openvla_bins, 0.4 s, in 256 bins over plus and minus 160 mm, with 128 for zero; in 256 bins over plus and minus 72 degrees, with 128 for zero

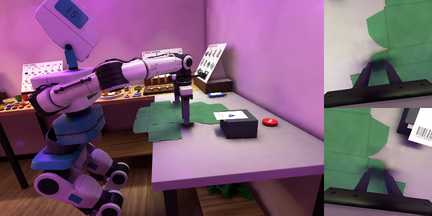R 110 51 788, 10 92 39, 4 39 -92, 45. L 98 -50 1086, 10 96 25, 4 25 -97, 46. Base. Camera 1170, -10 -94 -32

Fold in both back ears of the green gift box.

129 128 124 128 128 128 87 128 125 131 128 128 128 88 128 128 128
